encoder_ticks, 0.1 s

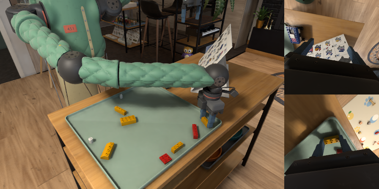R joints 81 -3 -87 53 -100 87 -13, 915 225 26, 0 0 -100, 94 -35 0, 47. L joints 31 124 -32 128 115 -76 17, 438 600 300, 0 0 -100, 0 100 0, 110. Torso joints 611. Base. Camera 1260 -322 558, -69 46 -55, 57 82 -3
2965,2011,1055,2653,915,3033,1898,47,2401,3453,1689,3503,3356,1184,2242,110,611,0,0,2048

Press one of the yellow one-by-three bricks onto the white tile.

2969,2013,1057,2659,917,3037,1901,37,2402,3454,1688,3503,3356,1184,2242,110,611,0,0,2048
